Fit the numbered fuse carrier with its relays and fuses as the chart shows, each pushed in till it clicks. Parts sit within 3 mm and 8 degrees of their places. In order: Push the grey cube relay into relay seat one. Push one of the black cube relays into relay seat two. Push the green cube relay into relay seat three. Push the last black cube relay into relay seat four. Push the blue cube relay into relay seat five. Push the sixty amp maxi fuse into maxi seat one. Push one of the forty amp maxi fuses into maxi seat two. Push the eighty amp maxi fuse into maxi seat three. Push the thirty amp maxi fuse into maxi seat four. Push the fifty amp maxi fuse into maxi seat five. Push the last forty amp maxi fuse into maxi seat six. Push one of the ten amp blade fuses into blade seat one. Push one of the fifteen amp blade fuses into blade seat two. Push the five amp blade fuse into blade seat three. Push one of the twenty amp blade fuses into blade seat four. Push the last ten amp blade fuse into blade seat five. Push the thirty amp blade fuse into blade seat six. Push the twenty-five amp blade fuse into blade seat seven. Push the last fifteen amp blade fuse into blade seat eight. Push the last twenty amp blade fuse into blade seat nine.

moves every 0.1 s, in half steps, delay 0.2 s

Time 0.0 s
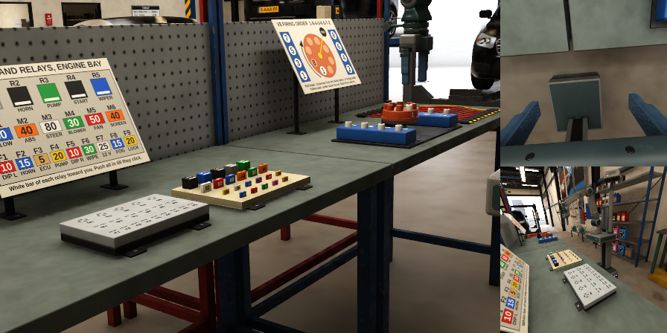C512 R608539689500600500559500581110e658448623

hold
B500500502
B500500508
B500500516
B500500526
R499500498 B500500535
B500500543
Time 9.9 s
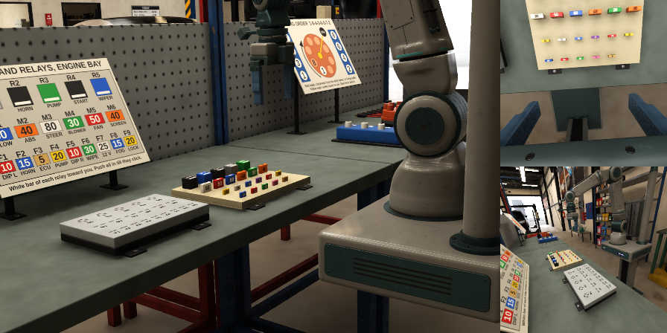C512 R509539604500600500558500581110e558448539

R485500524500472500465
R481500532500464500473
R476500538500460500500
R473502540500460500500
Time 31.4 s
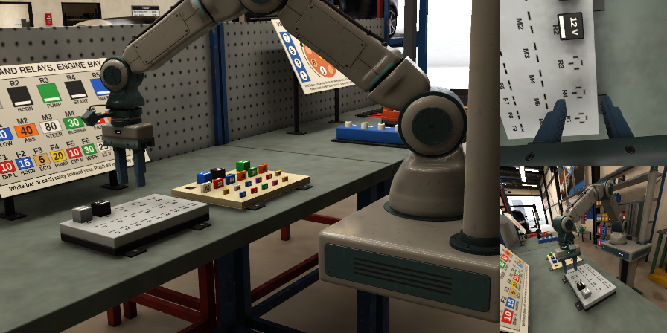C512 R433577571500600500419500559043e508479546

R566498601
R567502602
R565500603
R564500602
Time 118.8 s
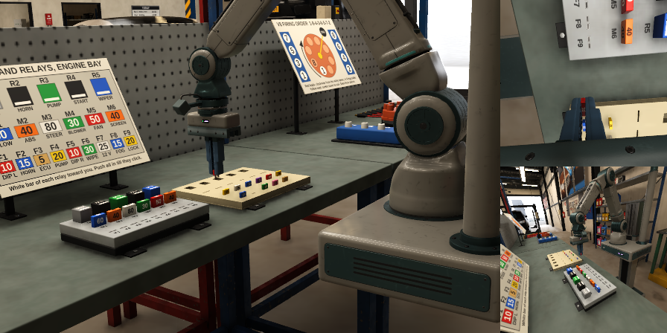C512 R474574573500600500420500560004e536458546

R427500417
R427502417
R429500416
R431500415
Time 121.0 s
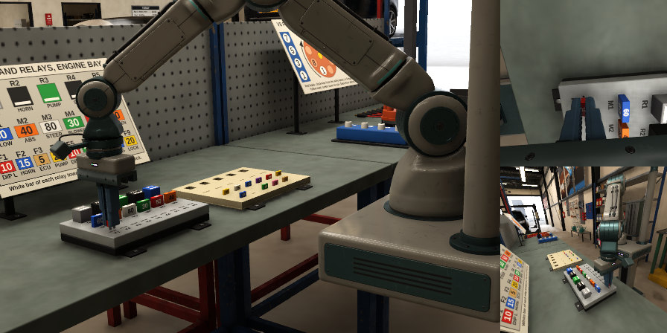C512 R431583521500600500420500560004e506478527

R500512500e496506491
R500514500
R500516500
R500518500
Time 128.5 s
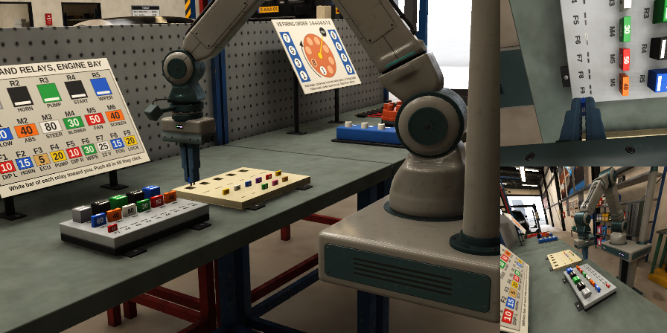C512 R462574559500600500420500560004e530460543

R423502411
R424506412
R430512420
R441520432
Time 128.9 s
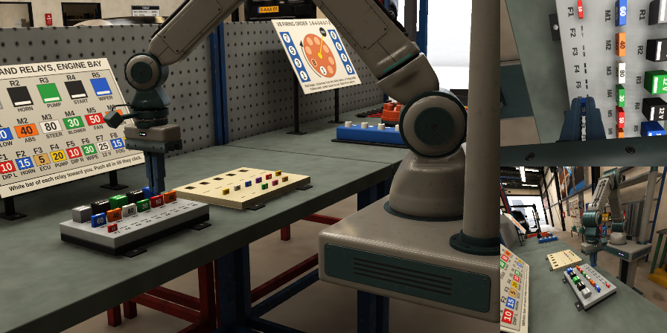C512 R447574541500600500420500560004e521465536

R457528450
R472534466
R484534482
R491528492
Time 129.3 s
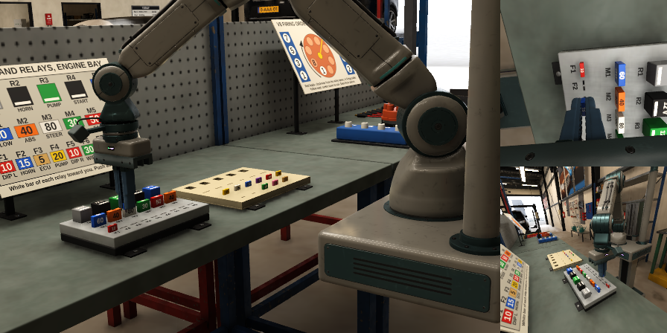C512 R436578528500600500420500560004e511472530

R498516497
R500506500
hold
hold
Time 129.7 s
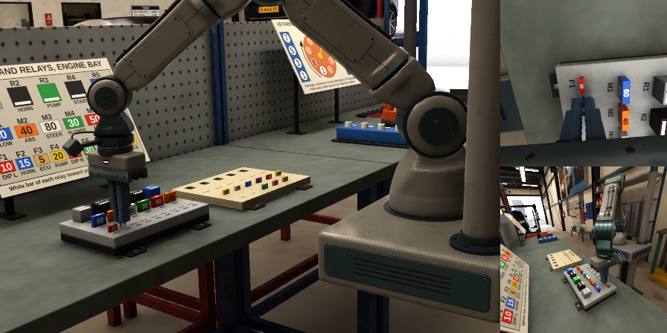C512 R435583526500600500420500560004e508476529

R501502502
R501504502
R501508502
R501512502
R501514502
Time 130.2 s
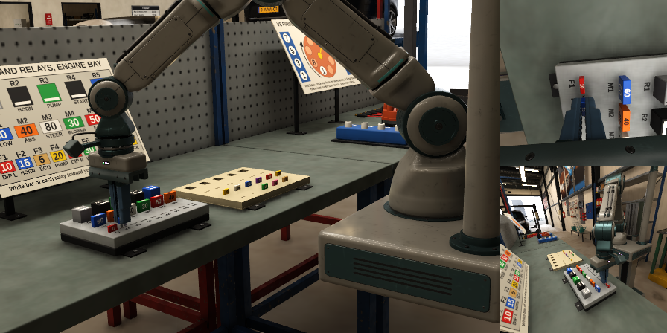C512 R435584526500600500420500560004e508476529

R501516502
R500520500
R500522500
hold
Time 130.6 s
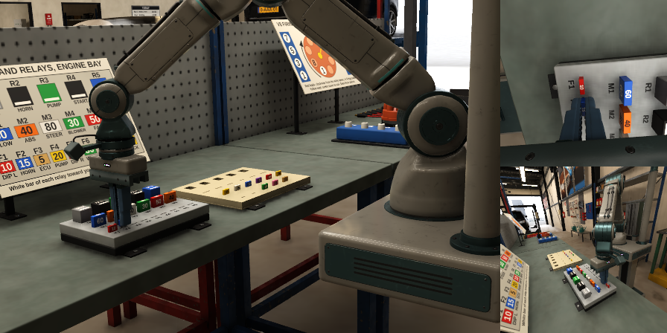C512 R435585526500600500420500560004e507476529

hold
R501506502
R501500502
R501498502
hold
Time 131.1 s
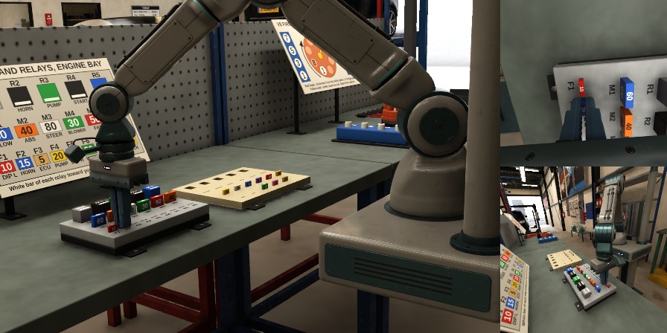C512 R435586526500600500420500560004e507477529

hold
R501498502502500499516
hold
hold
hold
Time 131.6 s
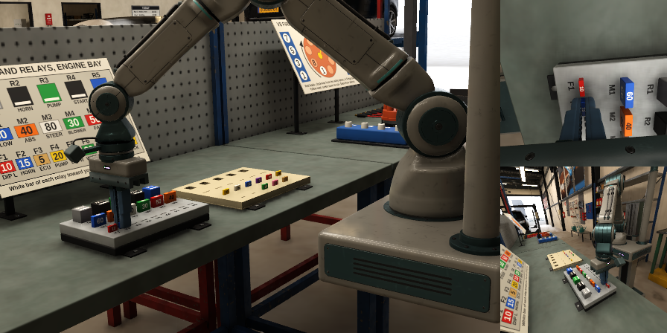C512 R435586527500600500420500560016e507477529

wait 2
R500488500
R501474502
R512462516
R528462534
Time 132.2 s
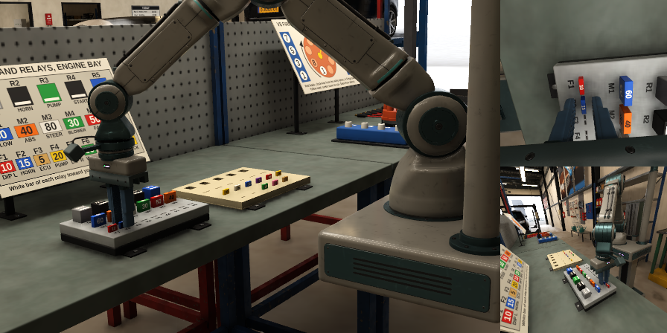C512 R435585527501600500420500560020e507477529

R550468560
R566478578
R575486589
R576492591
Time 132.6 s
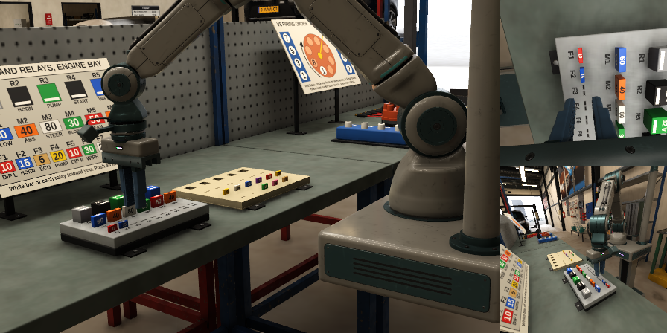C512 R442578535500600500420500560020e513471532

R576496591
R577500592500500500500
R577500592
R577500592e540482527
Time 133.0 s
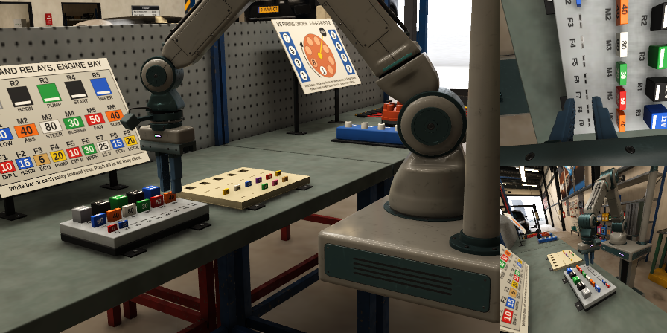C512 R456576553500600500420500560020e523464540

R576498591
R576500591
R577500592
R577500592
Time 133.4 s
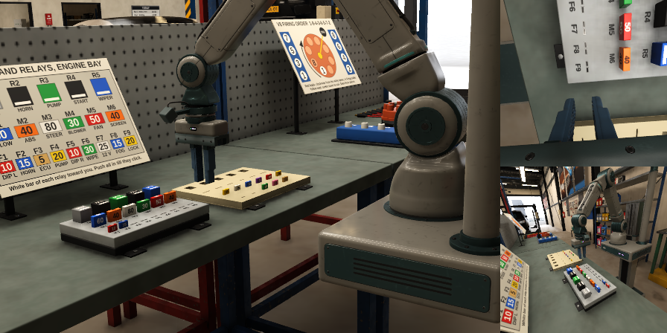C512 R471576572500600500420500560020e532460546

R574498592500500500500
R576500591
R577500592
R577500592
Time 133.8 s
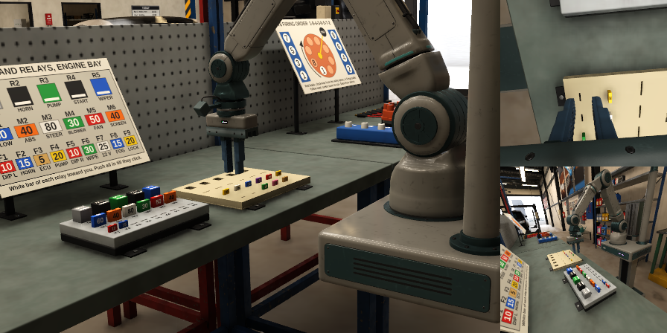C512 R486576591500600500420500560020e539458553

R574502592
R573506590
R567512582
R559520571500500500500
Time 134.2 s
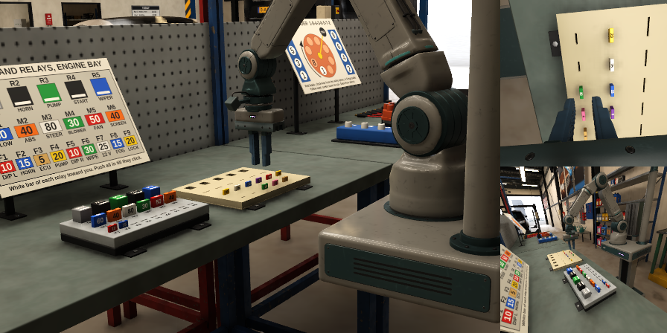C512 R501577609500600500420500560020e545459560

R544530552
R530536537
R517534520
R507528510e488512514
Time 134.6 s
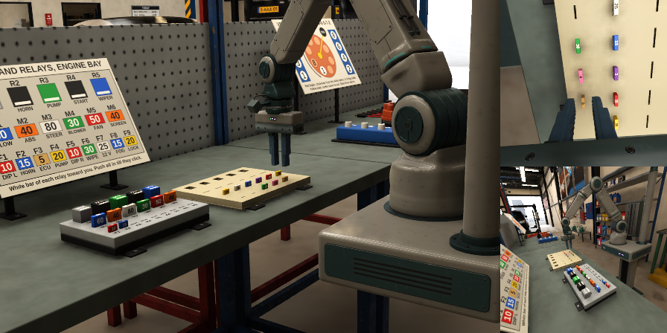C512 R512581623500600500420500560020e549462569

R502516503
R500506500
hold
hold
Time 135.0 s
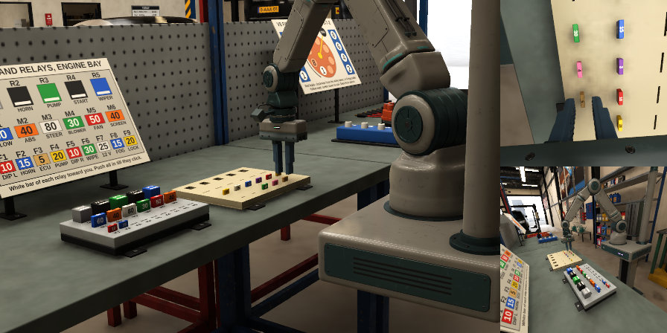C512 R514586625500600500420500560020e547464573

hold
R500510500
R502520499
R502524499
R500518500
R500510500
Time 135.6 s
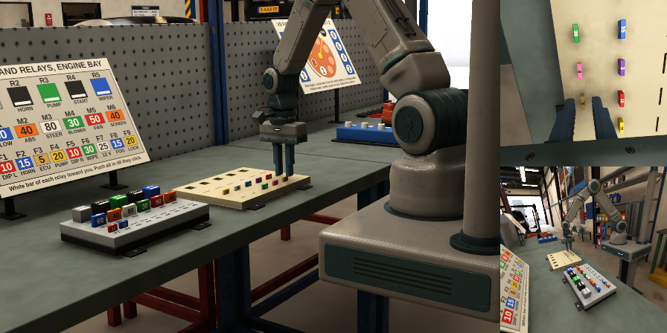C512 R514588625500600500420500560020e546465574

hold
hold
R500500500500500500487
hold
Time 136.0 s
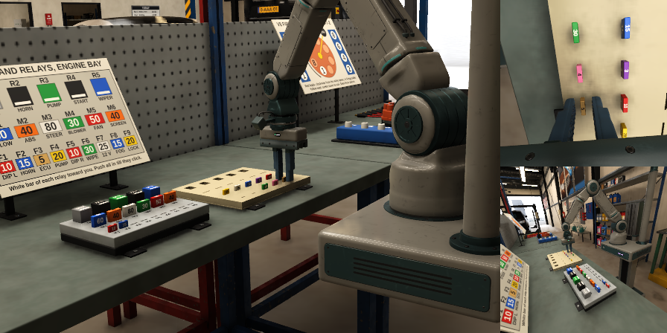C512 R514590625500600500420500560020e546466575

hold
R500500500500500500497
hold
hold
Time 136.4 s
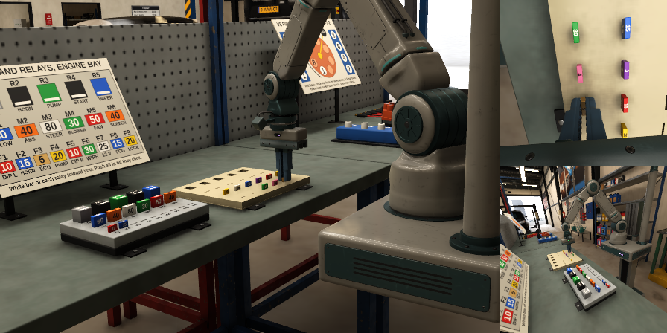C512 R514590625500600500420500560005e546466575

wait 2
R500476500
R499452498
R494432492
R486432481
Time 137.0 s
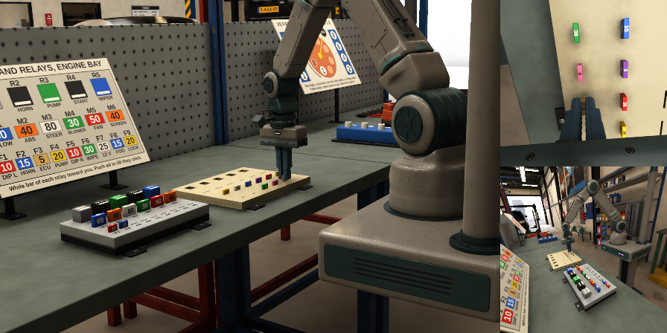C512 R514588625500600500420500560004e546466574

R466444461
R450462440
R434478422
R428488414
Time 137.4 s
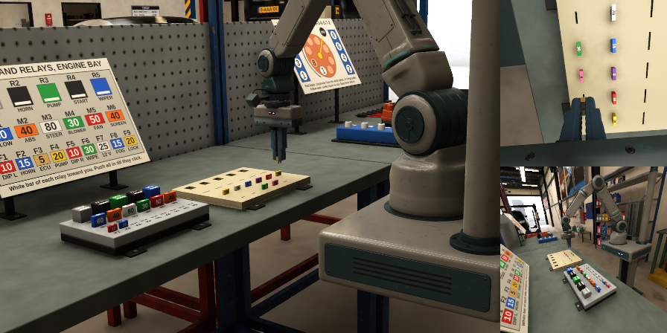C512 R509576619500600500420500560004e549460566

R425496411
R425500411
R426500408
R426500408
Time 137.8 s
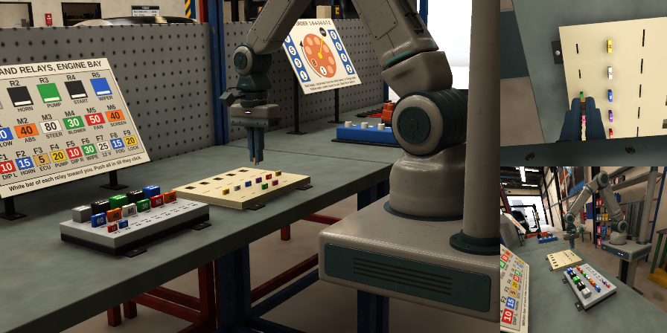C512 R495573602500600500420500560004e545457558

R424500409
R425500411
R425500411
R425500411e461510464
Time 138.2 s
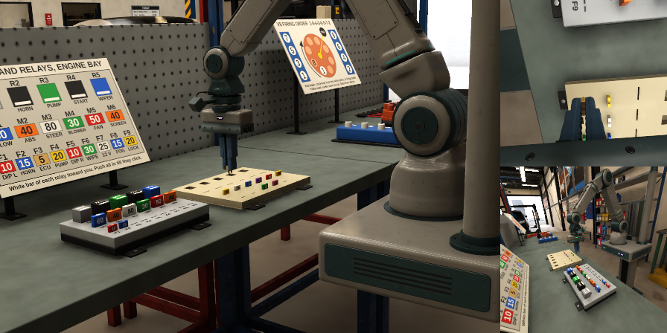C512 R480573583500600500420500560004e540458551

R424502409
R424500409
R425500411
R425500411
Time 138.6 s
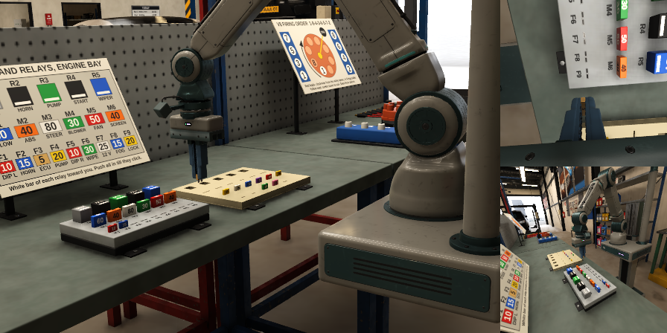C512 R466574565500600500420500560004e532460545

R424502409
R425504411
R431512419
R443522431
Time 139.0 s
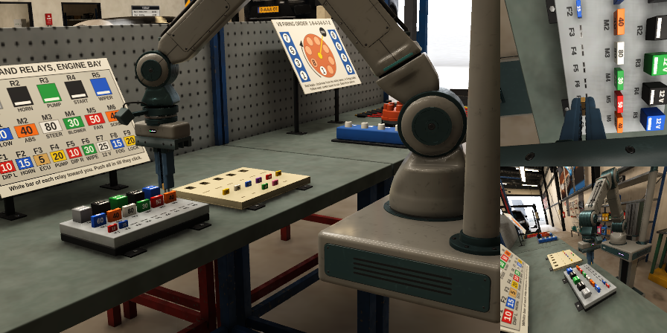C512 R451574547500600500420500560004e523464539

R457530450
R471534464
R484532482
R493528490
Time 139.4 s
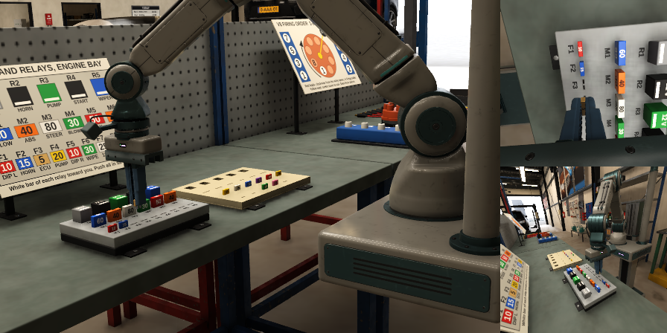C512 R440578534500600500420500560004e514470533

R499516498
hold
hold
hold
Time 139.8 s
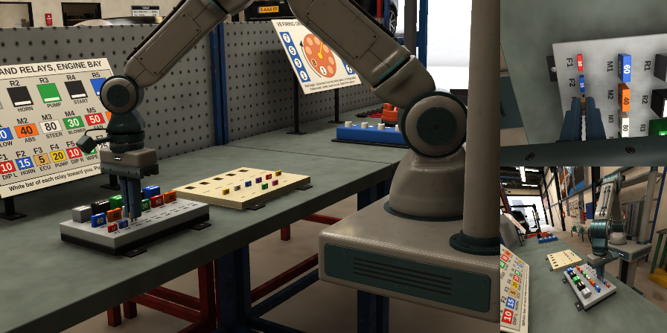C512 R439583532500600500420500560004e511473532

hold
R498502501
R498506501
R498510501
R500514500
R501514502
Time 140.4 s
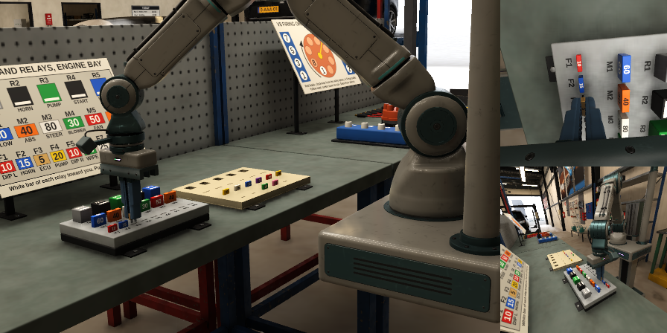C512 R439584532500600500420500560004e510474533

R501516502
R501520502
R500522500502500499500
R500520500
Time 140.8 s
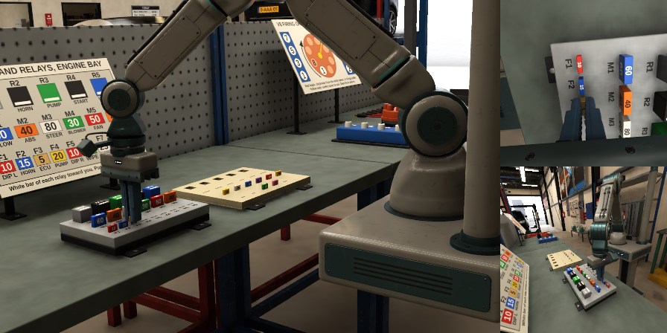C512 R439585532500600499420500560004e510474533

hold
R500506500
R500500500
R500498500
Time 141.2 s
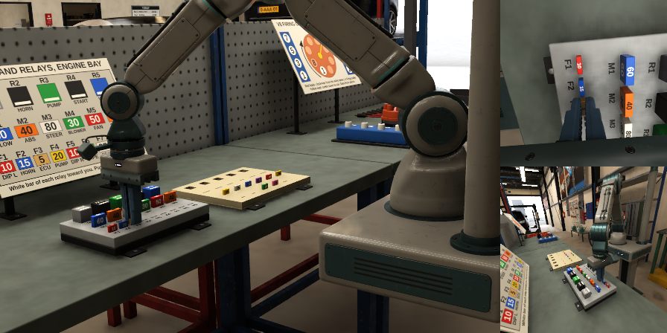C512 R439586532500600500420500560004e509475532

hold
hold
hold
R498498501500500500516
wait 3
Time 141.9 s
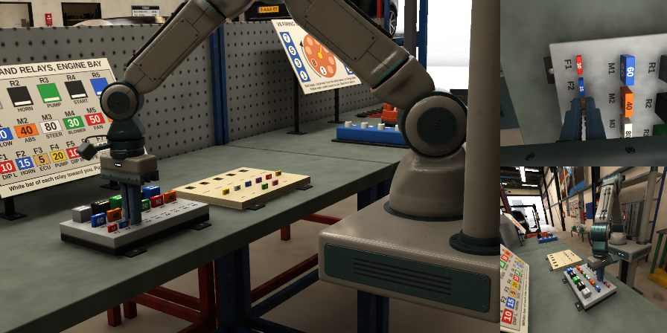C512 R439586532500600500420500560013e509475532

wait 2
R503488500
R502474503
R510462517
R523462538
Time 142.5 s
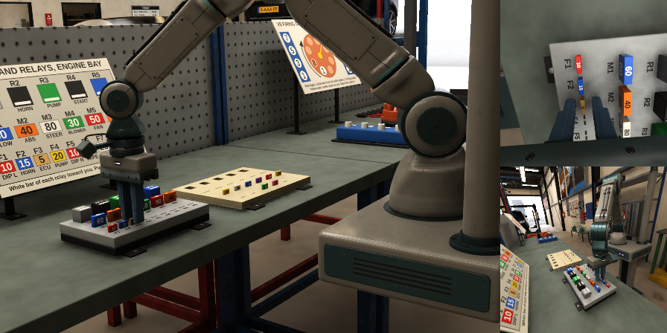C512 R439584532500600500420500560020e510474532

R542470566
R555478586
R561486597
R563492600
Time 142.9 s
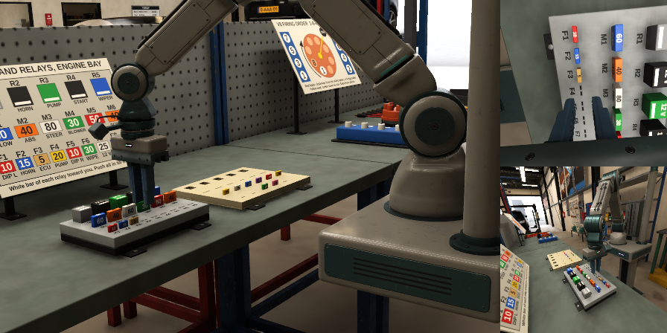C512 R444578541500600500420500560020e515469535

R563498600e535482534
R561500601
R562500599
R563500600
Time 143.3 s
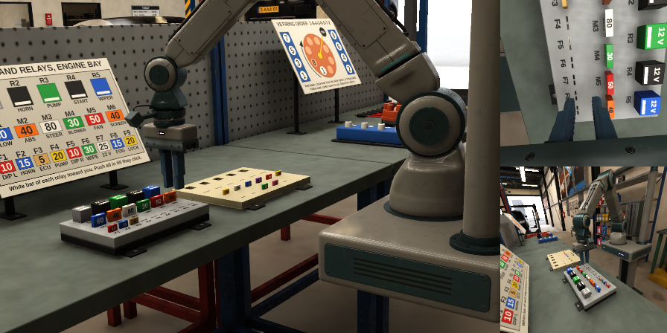C512 R456576561500600500420500560020e523465543

R564500602
R562504599
R556512591
R549520578
